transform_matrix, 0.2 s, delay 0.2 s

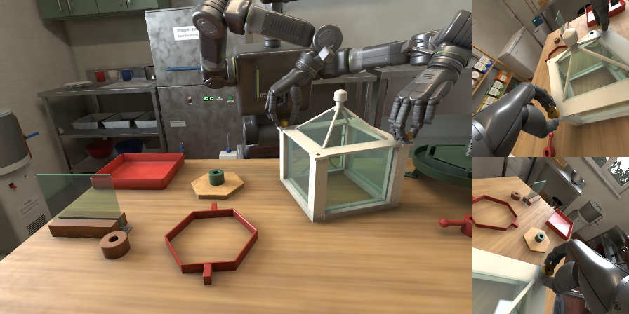R 439 -36 186, 0 0 -100, -14 -99 0, 19, tips 16 30 124, 24 64 125, 6 64 125, -10 40 63, -21 39 57. L 614 195 185, 0 0 -100, -39 92 0, 20, tips 14 -29 124, 24 -65 125, 6 -63 125, -10 -40 65, -21 -39 58. Base. Camera 1163 -196 399, -92 3 -39, 6 100 -7
right matrix: 0.990 -0.140 -0.001 0.439 -0.140 -0.990 0.002 -0.036 -0.001 -0.002 -1.000 0.186; gripper: 0.019; thumb: 0.016 0.030 0.124; index: 0.024 0.064 0.125; middle: 0.006 0.064 0.125; ring: -0.010 0.040 0.063; little: -0.021 0.039 0.057
left matrix: -0.920 -0.392 -0.004 0.614 -0.392 0.920 0.001 0.195 0.003 0.003 -1.000 0.185; gripper: 0.020; thumb: 0.014 -0.029 0.124; index: 0.024 -0.065 0.125; middle: 0.006 -0.063 0.125; ring: -0.010 -0.040 0.065; little: -0.021 -0.039 0.058
base: 0.000 0.000 0.000

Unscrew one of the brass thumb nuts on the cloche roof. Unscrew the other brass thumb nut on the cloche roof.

right matrix: 0.769 0.640 0.002 0.439 0.640 -0.769 0.005 -0.037 0.004 -0.003 -1.000 0.187; gripper: 0.004; thumb: 0.016 0.046 0.120; index: 0.023 0.057 0.123; middle: 0.006 0.058 0.122; ring: -0.010 0.040 0.059; little: -0.021 0.040 0.054
left matrix: -0.446 -0.895 -0.007 0.613 -0.895 0.446 -0.001 0.193 0.004 0.005 -1.000 0.187; gripper: 0.004; thumb: 0.016 -0.043 0.119; index: 0.023 -0.057 0.123; middle: 0.006 -0.057 0.122; ring: -0.010 -0.040 0.060; little: -0.020 -0.040 0.055
